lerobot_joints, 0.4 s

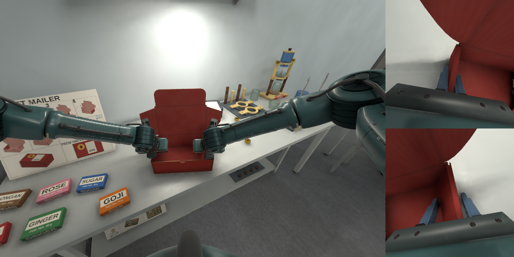R joints 103 18 -126 99 55 -52 100, 549 -61 29, 58 5 -82, 4 -100 -3, 53. L joints 100 31 -123 103 54 -55 93, 554 144 27, 56 2 -83, 5 -100 1, 9. Torso joints 291. Base. Camera 115 -2 474, 80 -1 -60, -2 -100 0
{"right_j1.pos": 102.8, "right_j2.pos": 18.0, "right_j3.pos": -126.4, "right_j4.pos": 99.5, "right_j5.pos": 54.9, "right_j6.pos": -52.2, "right_j7.pos": 99.7, "right_grip.pos": 48, "left_j1.pos": 100.4, "left_j2.pos": 31.1, "left_j3.pos": -123.5, "left_j4.pos": 102.5, "left_j5.pos": 53.7, "left_j6.pos": -55.4, "left_j7.pos": 92.7, "left_grip.pos": 8, "t1.pos": 291.4, "forward.pos": 0.0, "left.pos": 0.0, "turn_left.pos": 0.0}

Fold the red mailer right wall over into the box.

{"right_j1.pos": 101.1, "right_j2.pos": 17.5, "right_j3.pos": -126.1, "right_j4.pos": 98.3, "right_j5.pos": 54.6, "right_j6.pos": -53.8, "right_j7.pos": 98.1, "right_grip.pos": 32, "left_j1.pos": 99.7, "left_j2.pos": 31.1, "left_j3.pos": -123.7, "left_j4.pos": 102.9, "left_j5.pos": 50.7, "left_j6.pos": -55.5, "left_j7.pos": 94.9, "left_grip.pos": 0, "t1.pos": 289.9, "forward.pos": 0.0, "left.pos": 0.0, "turn_left.pos": 0.0}
